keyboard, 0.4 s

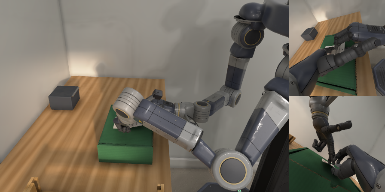R -11 499 734, -82 57 4, -57 -82 2, 20, tips 15 28 124, 23 62 125, 6 62 125, -10 41 63, -21 39 58. L -20 518 659, 27 96 8, 45 -5 -89, 96, tips 123 -11 37, 30 -133 108, 5 -136 116, -9 -33 67, -19 -34 62. Base. Camera 608, 1 48 88, 100 -2 0

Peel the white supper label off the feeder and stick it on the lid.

R> d22 r7 w1 l1 x1 thumb 0 1 0 ring 0 -1 1 little 0 0 1 L> f1 x4 middle -3 1 1
